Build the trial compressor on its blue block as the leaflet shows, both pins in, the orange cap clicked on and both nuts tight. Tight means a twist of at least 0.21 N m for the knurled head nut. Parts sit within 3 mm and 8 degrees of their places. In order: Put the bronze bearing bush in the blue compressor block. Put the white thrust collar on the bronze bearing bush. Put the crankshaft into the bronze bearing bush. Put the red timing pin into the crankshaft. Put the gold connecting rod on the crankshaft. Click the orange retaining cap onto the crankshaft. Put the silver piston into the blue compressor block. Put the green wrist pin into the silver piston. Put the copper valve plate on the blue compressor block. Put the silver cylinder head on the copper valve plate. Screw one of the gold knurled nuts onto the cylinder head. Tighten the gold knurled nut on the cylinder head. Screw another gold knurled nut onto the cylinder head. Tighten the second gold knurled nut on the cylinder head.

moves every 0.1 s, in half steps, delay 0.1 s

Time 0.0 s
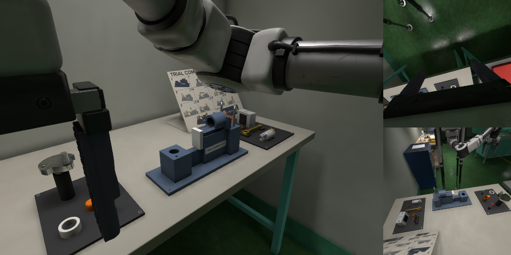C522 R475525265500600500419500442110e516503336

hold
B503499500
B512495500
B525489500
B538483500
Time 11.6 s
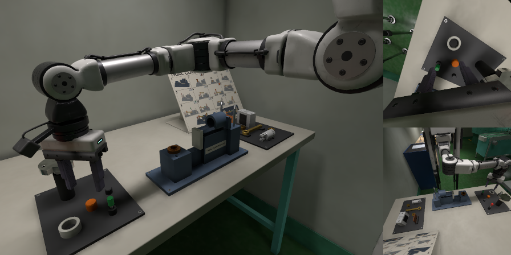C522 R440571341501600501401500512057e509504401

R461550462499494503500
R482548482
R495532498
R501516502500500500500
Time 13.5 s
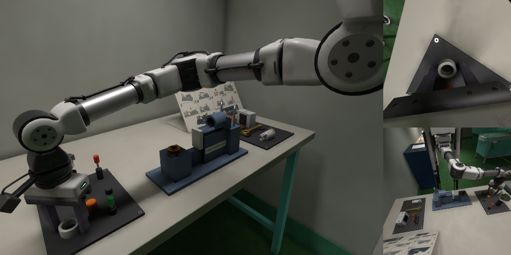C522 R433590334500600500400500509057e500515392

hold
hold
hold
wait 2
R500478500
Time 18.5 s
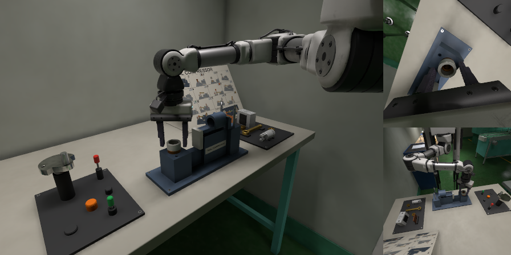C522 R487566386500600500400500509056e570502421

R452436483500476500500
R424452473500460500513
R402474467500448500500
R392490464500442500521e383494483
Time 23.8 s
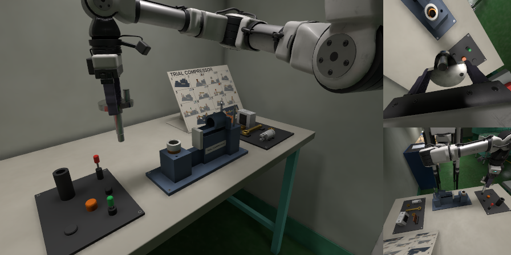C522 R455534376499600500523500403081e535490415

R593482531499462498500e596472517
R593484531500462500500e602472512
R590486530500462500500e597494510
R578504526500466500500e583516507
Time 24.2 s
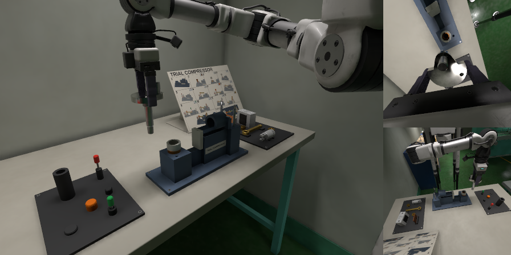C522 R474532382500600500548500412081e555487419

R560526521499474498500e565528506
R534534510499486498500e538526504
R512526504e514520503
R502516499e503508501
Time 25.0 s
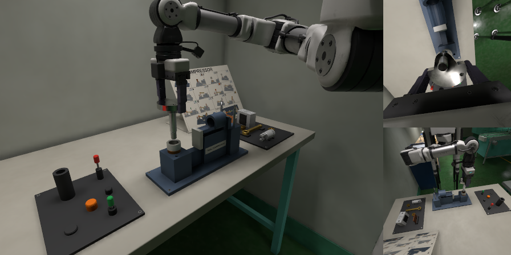C522 R487539386500600499564499423081e569493421

hold
hold
hold
R502496499
R501496497
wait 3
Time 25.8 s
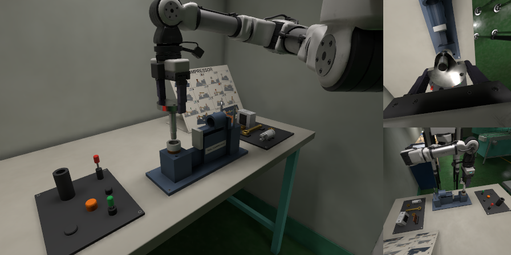C522 R487539386500600499564499423081e569493421

R500508500
R500520500501498502500
R500528500
R499524498
R501520497
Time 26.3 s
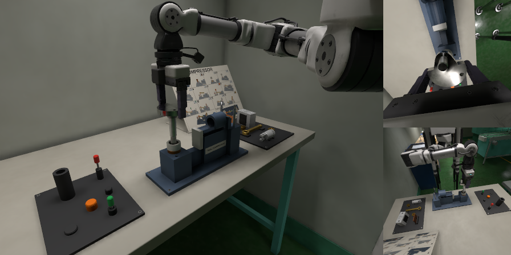C522 R487543386500600500564500424081e569496421

R502518499e500506500
R500528500e503510501
R500542500e500520500
R500552500e503526501
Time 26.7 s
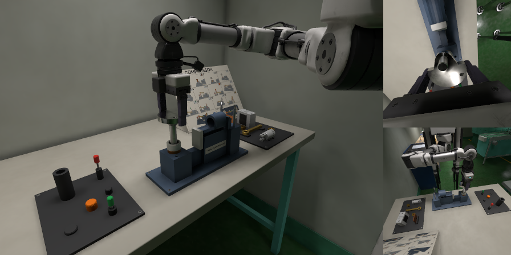C522 R487548386500600500564500424081e569498421

R500554500
R500550500
R502544499
R502532499
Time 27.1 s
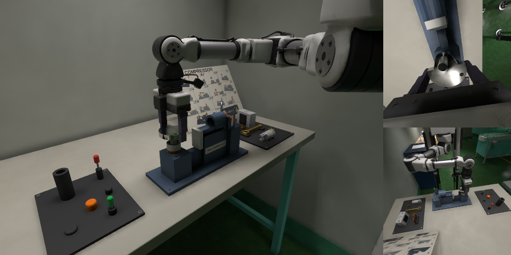C522 R486560386500600500565500424081e570504421

R502518499
R500506500
hold
hold
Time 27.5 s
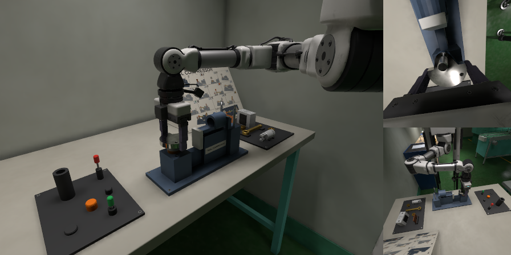C522 R487566386500600500564500424081e570507421

R500502500500500500517
hold
hold
hold
hold
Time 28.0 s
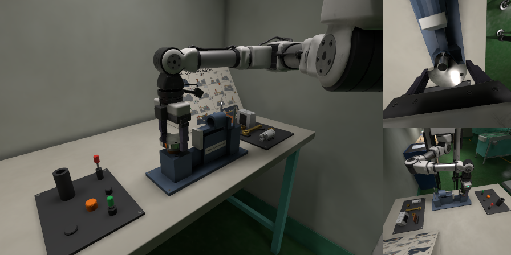C522 R487566386500600500565500424095e570508421

hold
R500490500e500486500
R500470500
R493446499500506500496
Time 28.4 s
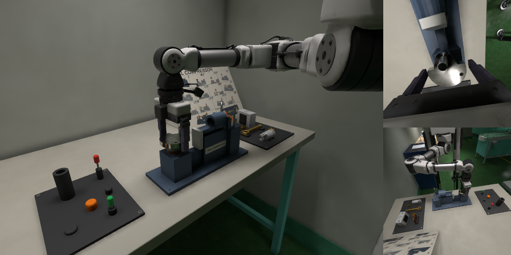C522 R487565386500600500564500424098e570507421

R480430498500516500500
R455438497500534500485
R429468495500556500500e423476497
R411496493500572500479e409486494
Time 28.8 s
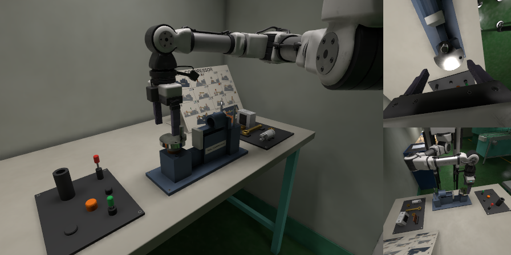C522 R481552385500600500551500414086e565501421

R404510494500576500500e409494490
R404512494500576500489e410500485
R404514494500576500500e414502481
R404514492501576502489e415502477
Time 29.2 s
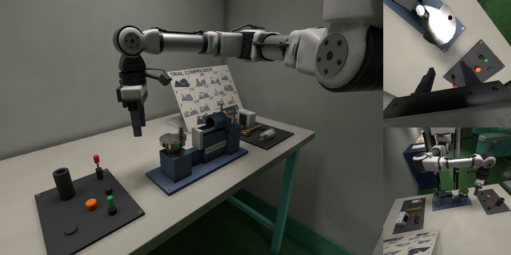C522 R461554384501600500500500400061e547499419

R404516492501576502500e417506471
R404512492501576502489e415504468
R404516494501576502500e420508464
R415522494501568502495e429508464
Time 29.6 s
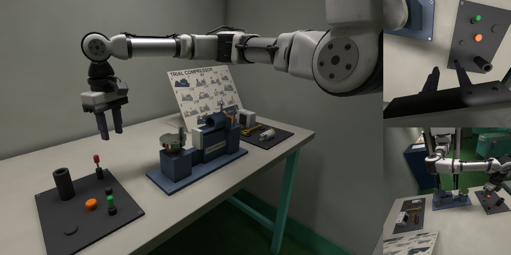C522 R442557383501600500448500414039e529500413

R436546496501552502500e448522469
R459550500501532502500
R482546499
R496528500
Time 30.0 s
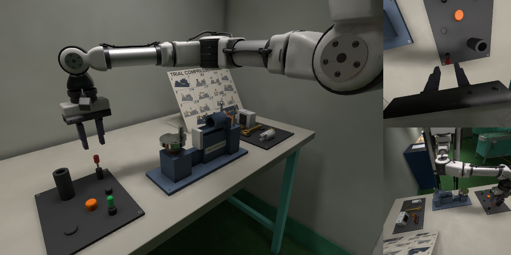C522 R430565382500600500423500436034e517503407

R500514500500500500500
hold
hold
hold
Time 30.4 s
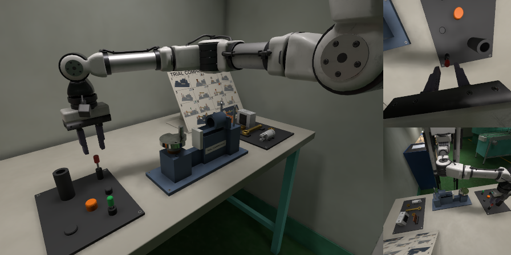C522 R430568382500600500423500436034e516505407

hold
R501520502
R501540502
R501548502
R498536501
R499520498
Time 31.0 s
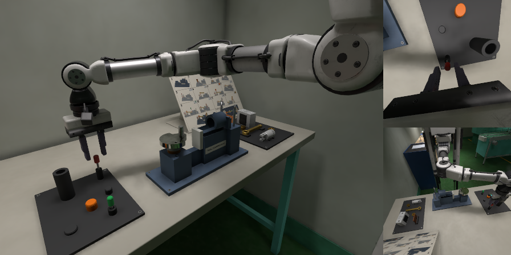C522 R430574382500600500423500436034e516509406

hold
R500502500
R501500502500500500466
hold
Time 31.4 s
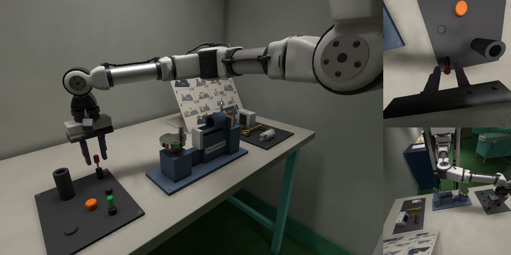C522 R430577382500600500423500436034e516510406

hold
hold
hold
hold
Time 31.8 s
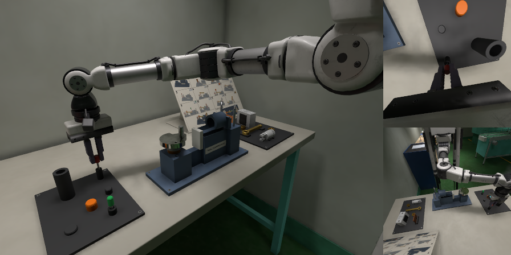C522 R430577382500600500423500436014e516510406

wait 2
R500478500e501482502
R500452500e501470502
R506424500500504500500e505458507
R519412499500510500500e516454513
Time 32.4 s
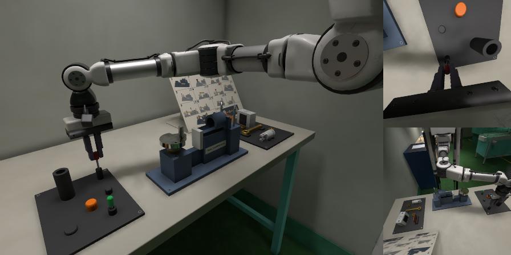C522 R430572382500600500423500436014e516507407

R547416498500522500500
R572426496500536500500
R593446494499546498500
R600454496499550498500e582474536
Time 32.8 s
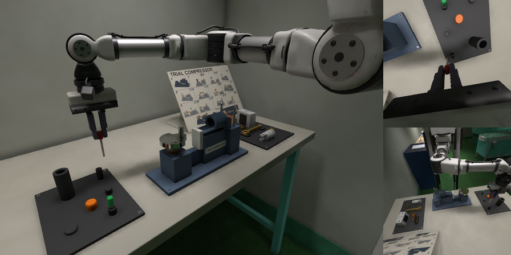C522 R438556381499600500415500448014e524499411

R604458494497552499500e586472531
R605458493499554498500
R605458493499554498500
R604456494499552498500
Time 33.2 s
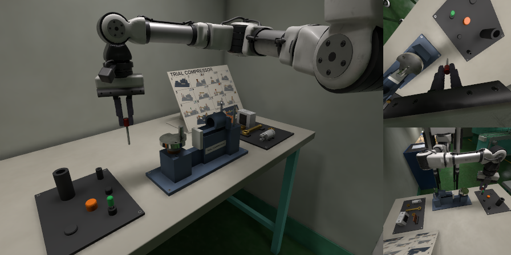C522 R459546380499600500402499481014e541494417

R604458494499552498500
R601462493499550498500e589472507
R588484494499546498500
R571508494497536499500
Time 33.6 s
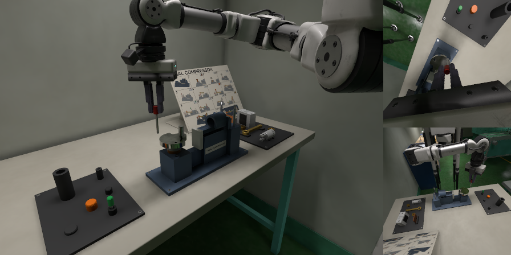C522 R480538379500600500402500517014e559489420

R542526498497522499500
R515528500
R500520500
R497510499
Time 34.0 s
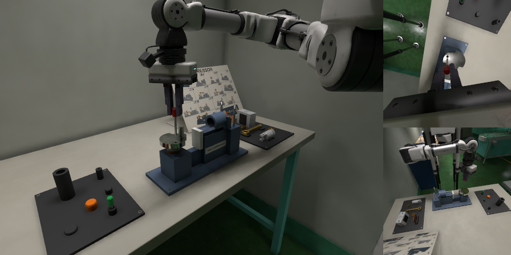C522 R489541378500600499406501534014e569490421

R500504500
hold
R500502500
hold
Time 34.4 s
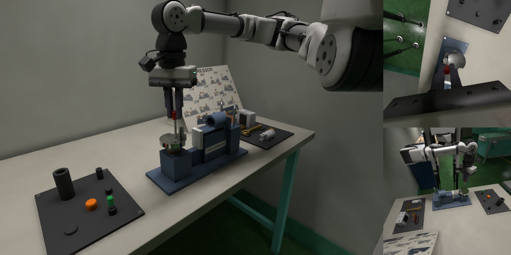C522 R489542378500600499406501534014e569491421

hold
hold
R500510500
R500518500
R500524500
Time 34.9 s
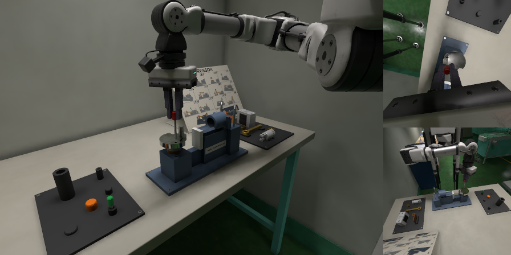C522 R489543378500600499406501534014e569491421

R500524500
R500534500
R500544500
R500542500e503512501
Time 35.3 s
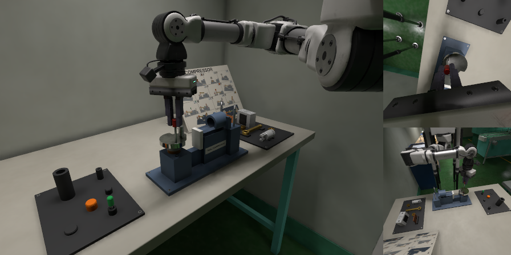C522 R489549378500600499406501534014e569494421

R500532500e500508500
R500524500
R500522500
R500522500
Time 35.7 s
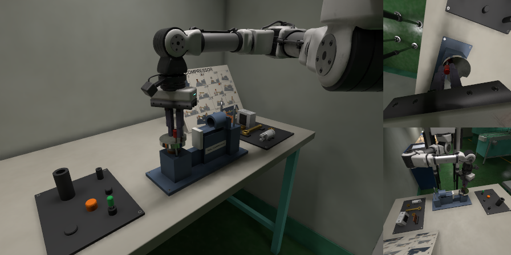C522 R489556378500600499406501534014e569497421

R500520500
R500514500
hold
hold
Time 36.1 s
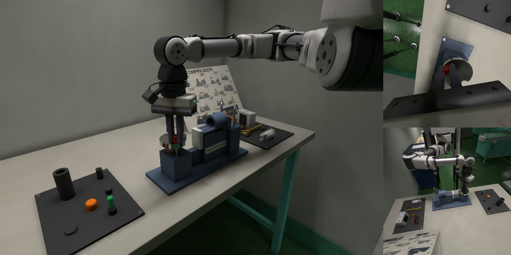C522 R489560378500600499406501534014e569499421

R500502500500500500516
hold
hold
hold
hold
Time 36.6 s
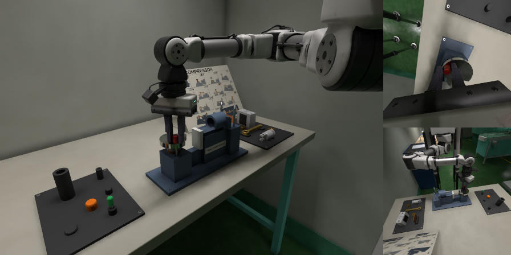C522 R489560378500600499406500534029e569499421

hold
R500488500
R500466500
R509442511500502500500
R525428529500506500500
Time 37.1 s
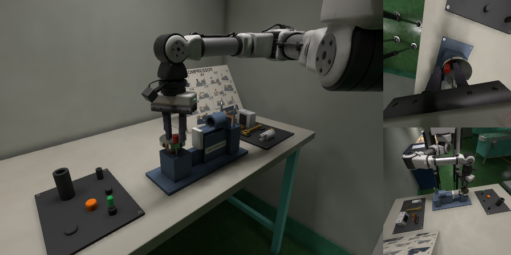C522 R489557378500600499406500534030e569498421

R547438550500510500500e572466490
R562466567500512500500
R574488580500514500500
R577496583499514498500
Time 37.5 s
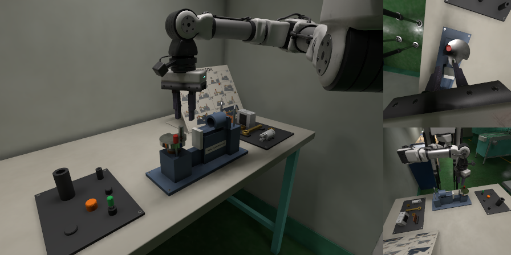C522 R497545387500600500408500540030e582493419

R578498585499514498500
R577498583502514499500e593506464
R577498583502516499500e584502461
R575496584502516499500e573500461
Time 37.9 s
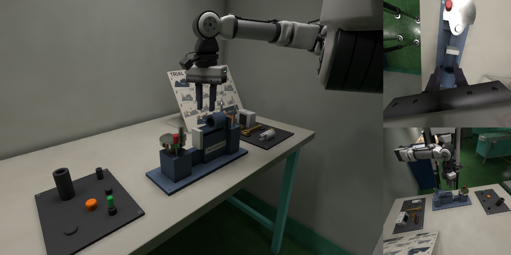C522 R513545404500600499413500549030e603496413

R576498585499516498500e565504463
R576496585500514500500e560506462
R578498585500514500500e550502464
R577496583502516499500
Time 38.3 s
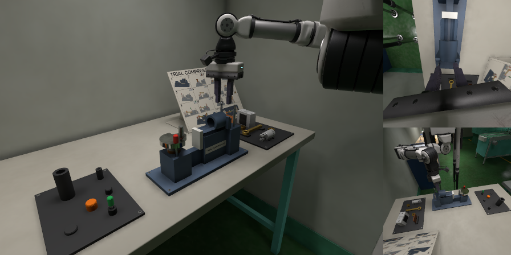C522 R529544422500600499418501558030e617496405

R577498583501516497500
R575496584500514500500
R575498584500514500500e524498479
R577496583502516499500
